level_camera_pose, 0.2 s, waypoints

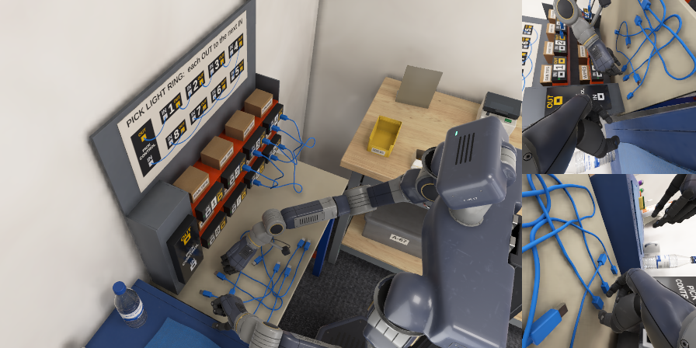R -94 1248 670, -52 82 26, -45 0 -89, 15, tips 15 25 124, 15 68 125, 6 43 74, -10 40 66, -21 39 60. L -115 1139 442, -71 70 -1, 1 1 -100, 14, tips 15 -26 124, 15 -67 126, 6 -43 74, -10 -40 66, -22 -39 59. Base. Camera 1280, 1 76 65, 100 -1 0
R476812417448582526455500411015t500500500i500500500m500500500r500500500l500500500 L471785360429570499501501400014t500500500i500500500m500500500r500500500l500500500 B500500500

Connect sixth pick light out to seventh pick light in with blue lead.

R477816417448582525457501410011t500503500i500496500 L471785361429571499501501400014t500501500
